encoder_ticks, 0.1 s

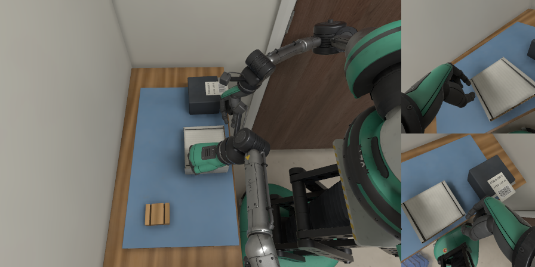R joints 4 60 -10 136 52 -91 104, 362 -216 94, -6 57 -82, 56 -66 -50, 10, tips 15 29 125, 15 64 125, 7 43 74, -10 40 66, -22 39 60. L joints 93 20 -103 110 47 -75 104, 440 -67 114, -1 -15 -99, -100 -2 1, 9, tips 15 -30 124, 16 -64 125, 6 -43 74, -10 -40 66, -22 -39 60. Torso joints 312. Base. Camera 437 240 799, 2 -50 -87, -100 -6 1
2090,2728,1932,3590,2645,1017,3227,10,15,29,125,15,64,125,7,43,74,-10,40,66,-22,39,60,3107,2280,878,3305,2580,1200,3232,9,15,-30,124,16,-64,125,6,-43,74,-10,-40,66,-22,-39,60,312,0,0,2048

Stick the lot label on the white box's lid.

2055,2725,1973,3583,2667,1006,3310,10,14,29,124,15,64,125,7,43,74,-10,40,66,-21,39,60,3103,2256,879,3304,2574,1144,3285,10,15,-29,124,15,-65,125,6,-43,75,-10,-40,67,-21,-39,60,314,0,0,2048
